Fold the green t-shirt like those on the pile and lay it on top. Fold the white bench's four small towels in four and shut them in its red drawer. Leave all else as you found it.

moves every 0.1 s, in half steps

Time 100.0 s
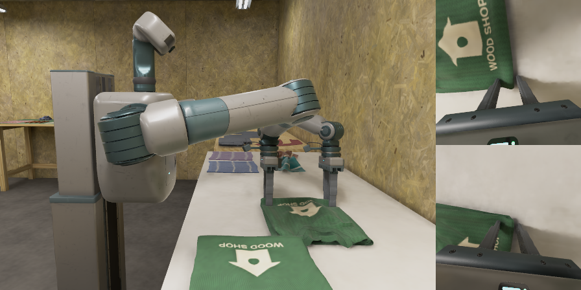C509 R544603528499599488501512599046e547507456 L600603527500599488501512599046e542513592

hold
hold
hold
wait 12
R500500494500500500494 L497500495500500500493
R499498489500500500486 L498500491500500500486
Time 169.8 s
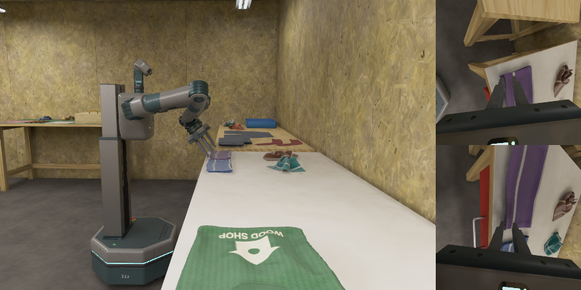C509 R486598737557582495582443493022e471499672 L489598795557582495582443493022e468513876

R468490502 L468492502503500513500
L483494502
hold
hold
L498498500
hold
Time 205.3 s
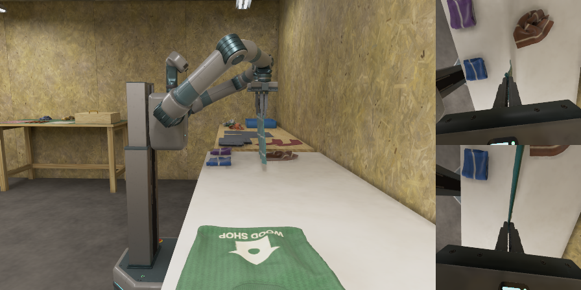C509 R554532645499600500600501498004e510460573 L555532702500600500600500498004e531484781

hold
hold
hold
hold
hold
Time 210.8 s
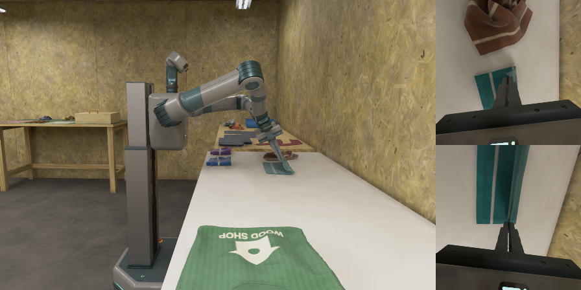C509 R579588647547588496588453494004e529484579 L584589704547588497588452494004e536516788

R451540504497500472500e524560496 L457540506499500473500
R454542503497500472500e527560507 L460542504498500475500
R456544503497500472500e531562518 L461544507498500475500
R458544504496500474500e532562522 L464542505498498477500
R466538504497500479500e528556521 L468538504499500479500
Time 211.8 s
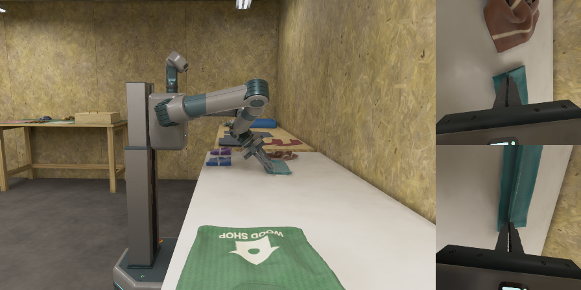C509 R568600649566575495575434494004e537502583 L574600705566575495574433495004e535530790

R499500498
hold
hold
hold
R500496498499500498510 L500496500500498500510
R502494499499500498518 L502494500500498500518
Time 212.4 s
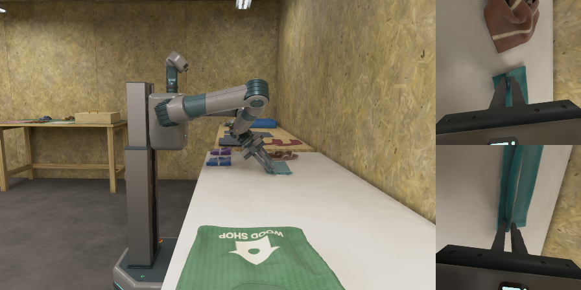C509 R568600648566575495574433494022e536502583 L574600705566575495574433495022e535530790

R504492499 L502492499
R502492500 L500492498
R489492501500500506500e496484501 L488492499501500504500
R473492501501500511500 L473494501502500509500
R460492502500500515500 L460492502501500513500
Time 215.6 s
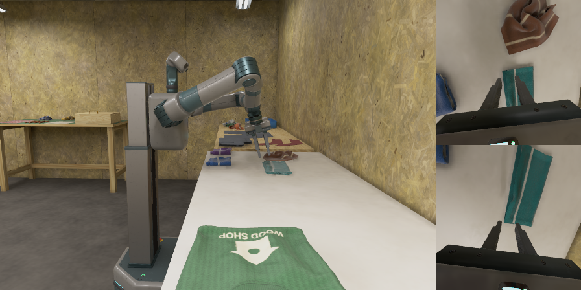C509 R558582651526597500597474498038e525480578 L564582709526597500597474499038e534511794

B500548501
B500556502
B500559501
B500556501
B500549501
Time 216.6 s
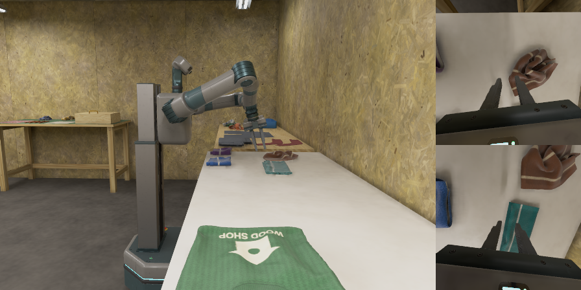C509 R559582696526597499597474499038e526480620 L565582753526597499597474499038e535511836

hold
hold
hold
hold
hold
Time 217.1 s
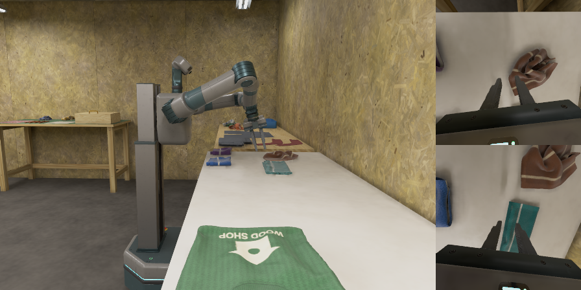C509 R559582695526597499597474499038e526480620 L565582752526597500597474499038e535512836

hold
R498498501501508504500 L512492503501504504500
R499498506504516509500 L525484506501506511503
R500498510504524516500 L543478509502510517500
R503500513506530518500 L555476510503514521500
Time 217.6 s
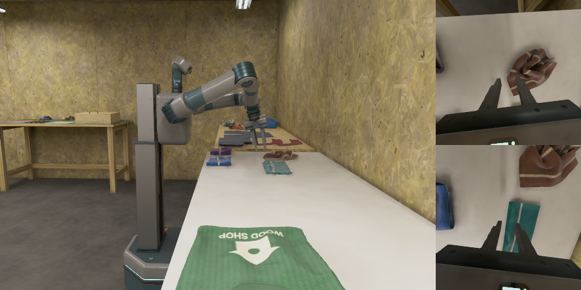C509 R559582695521598499597479491038e527481621 L569581753521598500598479496041e535511835

R504500516507534520500 L562476509502516523500
R506500518507538520500 L564476510502516523500
R505498520508538518500 L562480507503516521500
R507498522506538516500 L561482505503516519503
R508500525507538514500e516512525 L559486502502516515500
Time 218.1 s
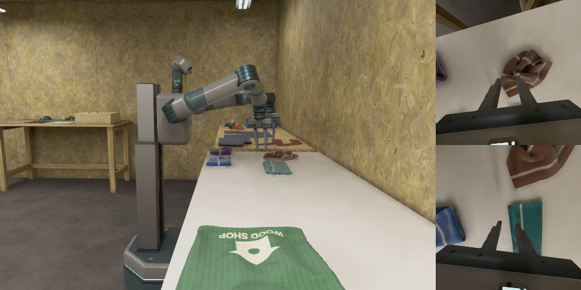C509 R561582699507600500593493465038e530484625 L582576755503600500599497484044e538511829

R510500525507538514500e516512527 L560488500503516513500
R512500526505538512500 L560492500501516511500
R514500528505538512500 L560492499502516509500
R513500530504538509500 L560494499502516507500e519500439
R513502530504538507500 L561496497501516504500
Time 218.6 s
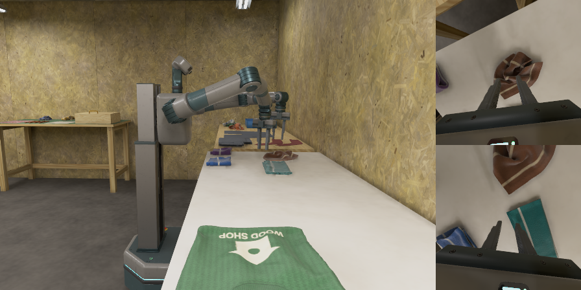C509 R564583705498600503580504440038e533485630 L595575755494600502596506473044e543511818

R513502530503538505500 L561498495502516500500
R515502531503540505500 L562502491500518498500
R516504533501540502500 L564508485500518498500
R518508535501540502500 L565512481499518498500
R521516538500538500500 L562518476499516496500
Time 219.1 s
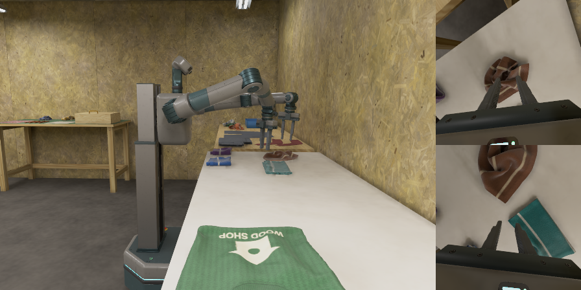C509 R567584712495600505559507420038e535486637 L609576753493600502592507460044e546513804

R525522541500540500500 L558522475499516496500
R526528546500540500500 L549526477499514496500
R527534548498540500500 L542530482501512496500
R531540549498540500500e522522567 L534540486501510496500
R533540549499540498500 L527548490500508498500
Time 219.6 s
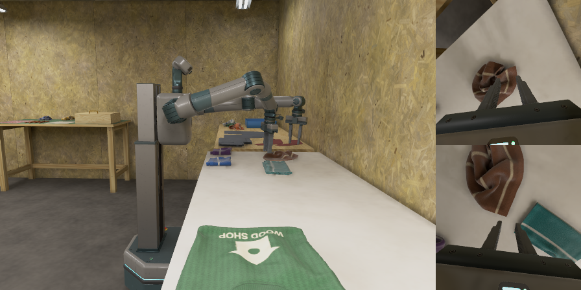C509 R573591722496600506533507406038e539489648 L620582749495600502587506451044e549517789

R529534542499534498500 L518546494500506498500
R520526534499526496500 L509538496500504498500
R512514519499516498500 L502522499
hold
hold
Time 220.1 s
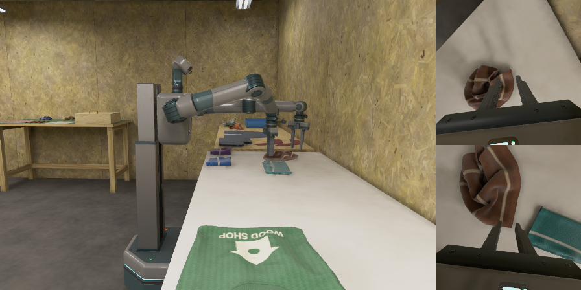C509 R578596728499600505516505401038e541492657 L623590748496600503586505449044e549522784

hold
hold
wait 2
L494498500
hold
hold
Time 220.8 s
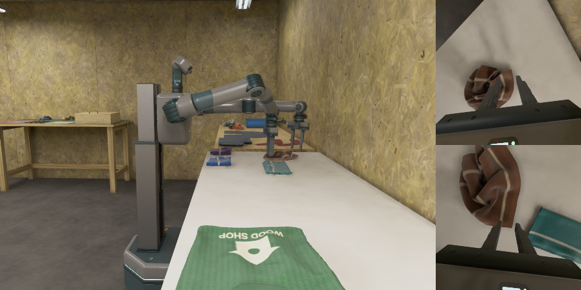C509 R578596728499600505516505401038e541492657 L623590748496600503586505449044e549522784

hold
R498504500 L494506499
R498508500 L493514494
R498516501 L492526492
R498520501 L492532492
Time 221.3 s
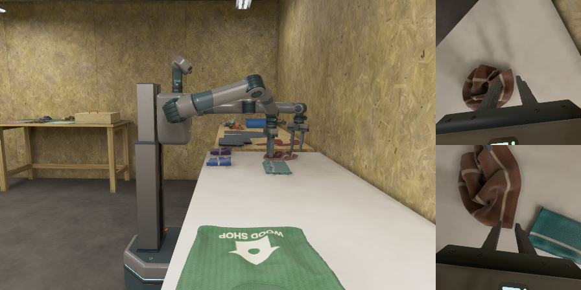C509 R578598728499600505516505401038e541493657 L623593747496600503586505449044e549523784

R496522499 L493536494
R496522499 L494538499
R496522499 L496540501
R498522501 L496540501
R498518501 L496532499e500518482
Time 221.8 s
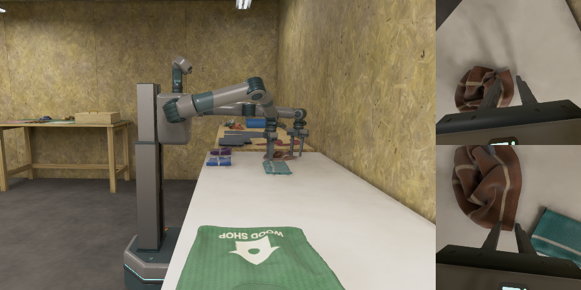C509 R578603728499600505516505401038e542496658 L622602747496600503586505449044e549528784

R498514500 L496524499
L496512501
hold
hold
R498502500
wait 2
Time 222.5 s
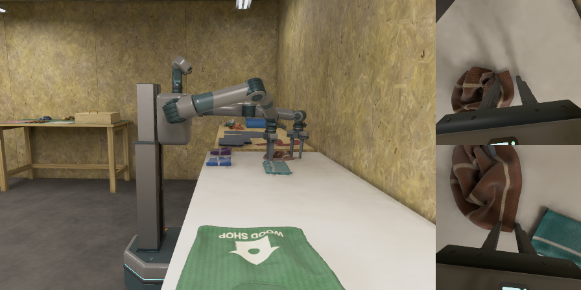C509 R578604729499600505516506401038e543497658 L622604747496600503586505449044e549529784

R497500503498500500490 L491500502500500500488
R496502507498500500480 L488500505500500500478
R495500511 L484500508
R495502513500500500491 L484500508500502500490
R496502516 L483500510
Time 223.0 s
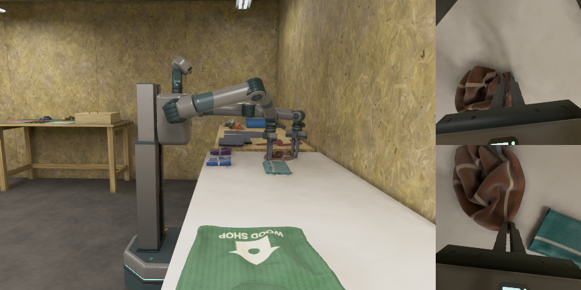C509 R577604730499600505516505401009e543497660 L620604748496600503586505449012e549529788

R497502514500500500495 L484500508500500500494
R495502511 L486500507500500500494
R496502509 L488500505
hold
hold
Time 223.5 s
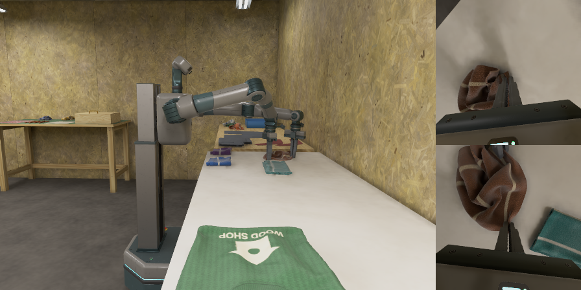C509 R577604732499600505516505401005e543497661 L618604749496600503585505448005e549529792

L496500501500500500490
hold
L498500501
hold
R494496500500496500500 L495492505500498500500
R488482499500490500500 L487480511500496500500
R482468498500484500500 L481466518499494498500
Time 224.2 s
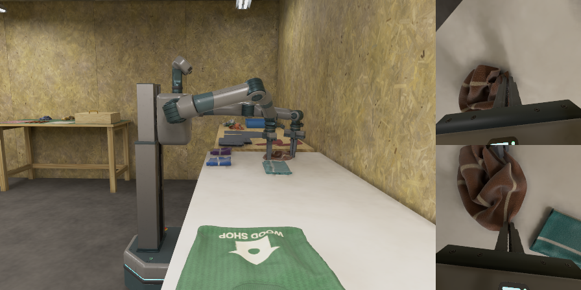C509 R577603732499600505518505402005e543497661 L618603750495600503586506449004e549528793

R478456497500482498500 L476454523499494498500
R477448494499478498500 L471448524498492500500
R475446494498476500500 L469446525500492500500e494468542
R475444492498474500500 L467444527500490500500
R477442494500474500500 L464440528500490500500
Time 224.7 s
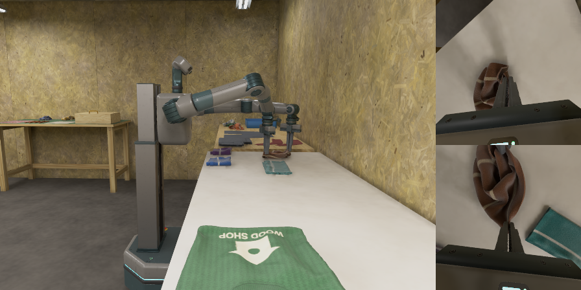C509 R572593731499600504533504406004e540490658 L612593755497600502589504454004e547522805

R475440492500472500500 L461440532500488500500
R475438494500472500500 L459436531500488500500
R475436492498470500500e485468486 L457436532500488500500
R475434492498470500500 L455434532500488500500
R475434492498468500500 L453434532500488500500
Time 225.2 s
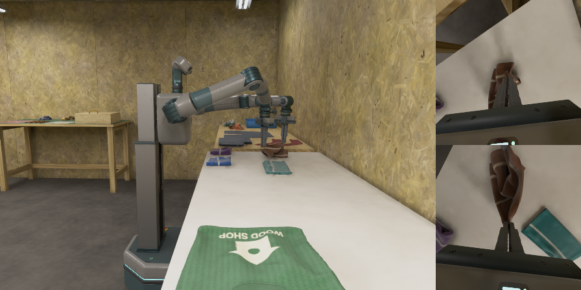C509 R568582730499600504550504413004e537483653 L605581761497600502592504461004e543514818

R477434494500468500500 L452434533500488500500e478462548
R477434494500466500500 L451434533498488500500
R479434495500466500500 L449434532500488500500
R479434493498466500500 L447434532500488500500
R479434495498468500500 L447434532500488500500
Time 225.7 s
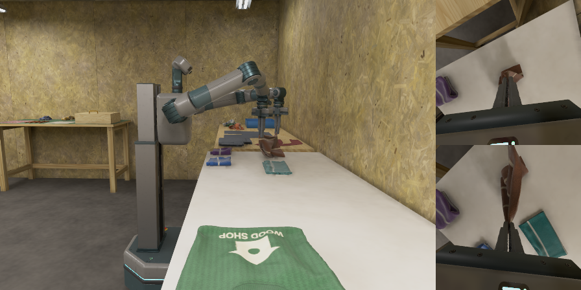C509 R563567728499600503571503429004e534477650 L594567769498600501595503469004e537506829

R479436495498468500500 L445436532500486500500
R481438495500466500500 L445436532500486500500
R483438496500466500500 L443438529500486500500
R484440496500466500500 L443438529500488500500e467466539
R484442498499468498500 L444442527500488500500
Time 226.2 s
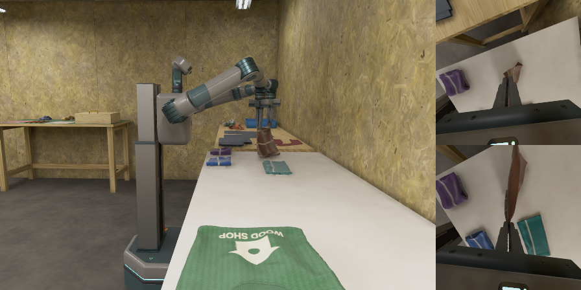C509 R560554728498600502586502448004e531472647 L582554775498600501598502479004e530500839

R484444498499468498500e489480501 L444444527500488500500
R486448499499468498500e489482501 L444448525500488500500
R488450499500470500500 L445450523500488500500
R487454501500470500500 L445452521500488500500
R487456501498472500500 L445456521500488500500
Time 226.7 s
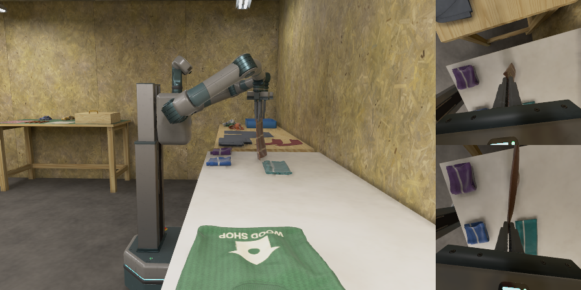C509 R557543728499600501595501469004e529468647 L571543781499600500599501487004e523494847

R489458501498472500500 L448458518500488500500
R491462504498472500500 L449462516500490498500
R491466504500474500500 L451464515500490500500
R491470504500476500500 L454468511500490500500e475478518
R491474504500478498500 L458474510500490500500e471468516
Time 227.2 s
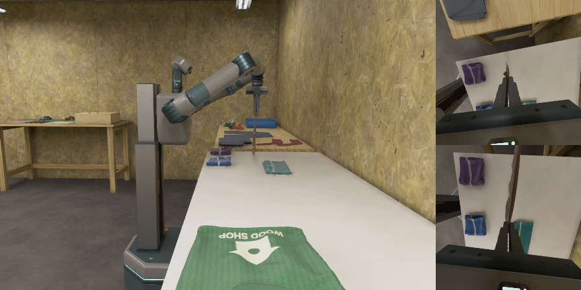C509 R555535729499600500599501488004e528467648 L561535784500600500600500494004e516491853

R493478504499480498500 L461478509e469466515
R493484502498484500500 L467484506502494500500
R496490501 L480490505
hold
R499500498500498500500 L496498499500498500500
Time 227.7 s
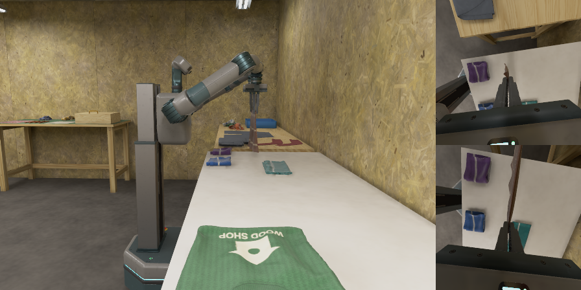C509 R555532730500600500600500498004e528466650 L555532786500600500600500498004e512486855

hold
R497498497
hold
hold
hold
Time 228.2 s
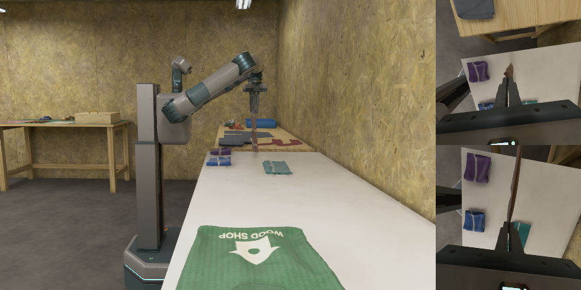C509 R555532730500600500600500498004e528466650 L555532786500600500600500498004e512486855

hold
hold
hold
hold
hold
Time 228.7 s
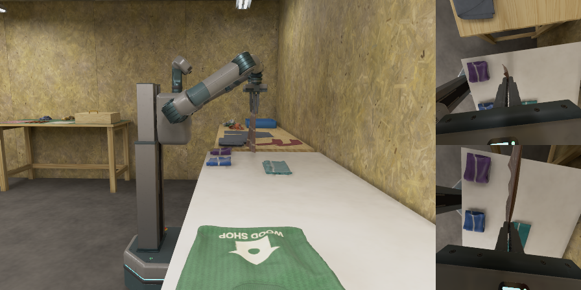C509 R555532730500600500600500498004e528466650 L555532786500600500600500498004e512486855

hold
hold
hold
hold
hold
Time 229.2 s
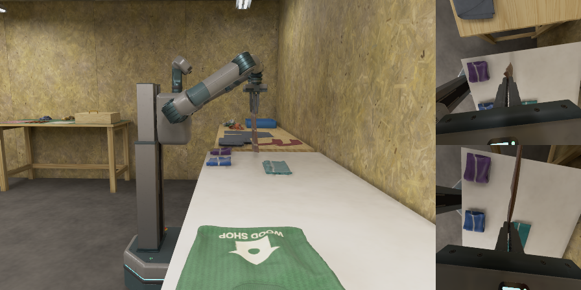C509 R555532730500600500600500498004e528466649 L555532786500600500600500498004e512486855

hold
hold
hold
hold
hold
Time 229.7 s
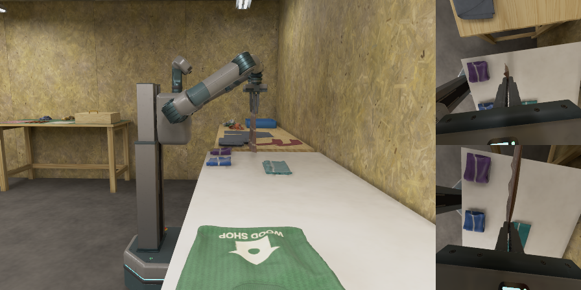C509 R555532730500600500600500498004e528466649 L555532786500600500600500498004e512486855

hold
hold
hold
hold
hold
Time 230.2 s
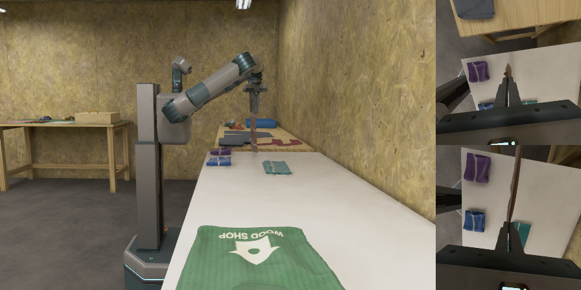C509 R555532730500600500600500498004e528466649 L555532786500600500600500498004e512486855

hold
hold
hold
hold
hold
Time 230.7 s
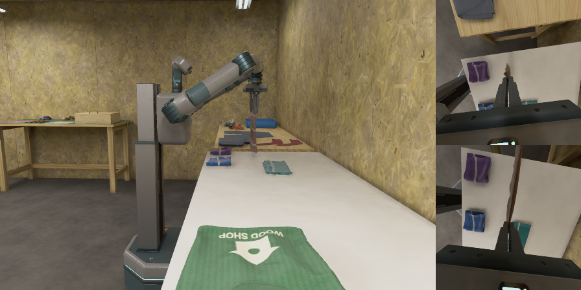C509 R555532730500600500600500498004e528466649 L555532786500600500600500498004e512486855

hold
hold
hold
hold
hold
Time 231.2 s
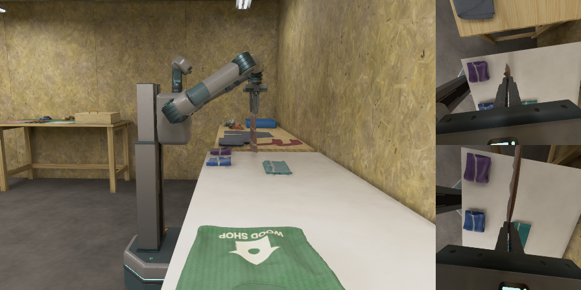C509 R555532730500600500600500498004e528466649 L555532786500600500600500498004e512486855

hold
hold
hold
hold
hold
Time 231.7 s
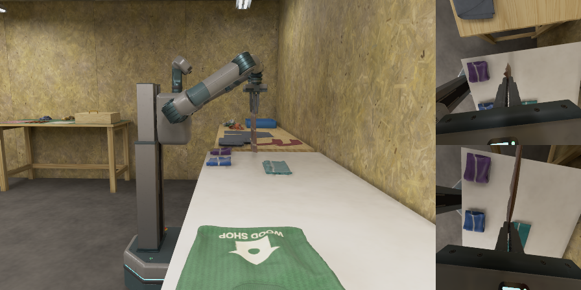C509 R555532730500600500600500498004e528466649 L555532786500600500600500498004e512486855

hold
hold
hold
hold
hold
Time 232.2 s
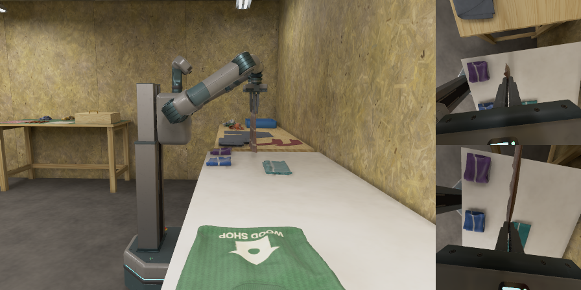C509 R555532730500600500600500498004e528466649 L555532786500600500600500498004e512486855

R499518496 L499516498
R501538496 L500536498
R507558498 L506558500
R513568497 L515568500
R523570498e522538501 L525570498
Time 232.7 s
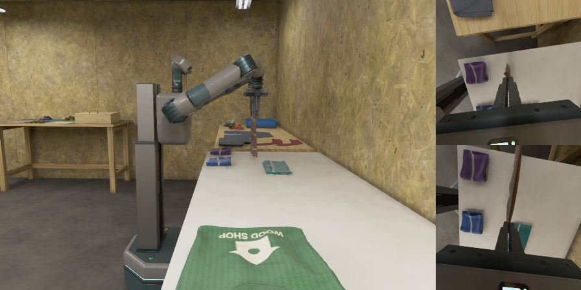C509 R556540730500600500600500498004e530470649 L556540786500600500600500498004e513491856

R536566495e523540506 L538566497
R553558495e524542510 L552558497
R565556494e527546515 L565554498
R571554495 L571554497
R573554496 L573554496
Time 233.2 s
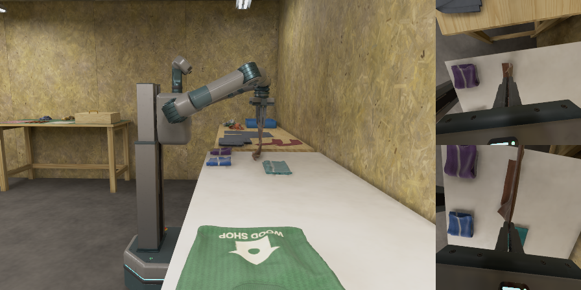C509 R567554730499600500600501498004e535479651 L568554785499600500600501498004e518497854

R571556495 L571554497e532526471
R567556496 L567556496e533526469
R563558495 L565556498e530526470
R561558495 L563558497
R561558495 L563558497
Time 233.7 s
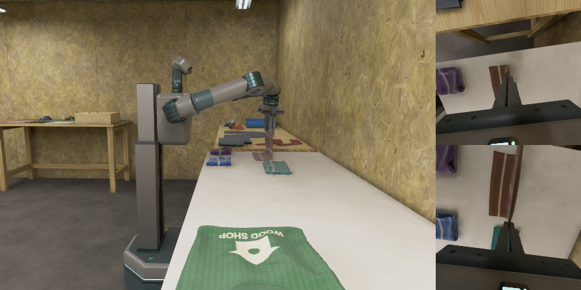C509 R582566730499600500600501498004e540489656 L582566785499600500600501498004e525503848

R561560495 L561560497
R561560495 L561560497
R561560495 L560560499
R561558497 L561558497
R563558497 L563558497
